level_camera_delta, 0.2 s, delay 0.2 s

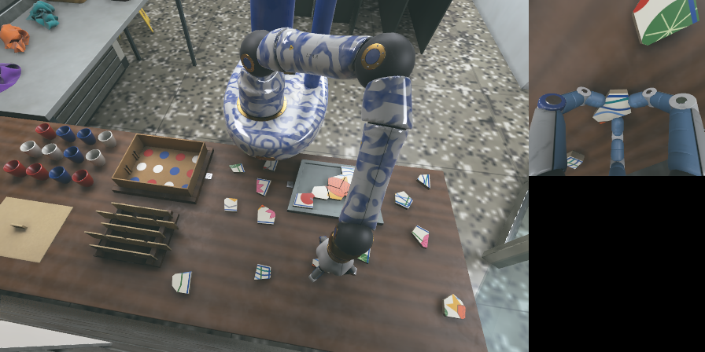R 170 748 167, -2 100 0, 15 0 -99, 34, tips 0 -26 132, 22 13 132, -21 13 132. Base. Camera 753, 0 85 53, 100 0 0

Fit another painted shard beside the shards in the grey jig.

R508468536500491500485t500509495i488493493m511491493 B500500500
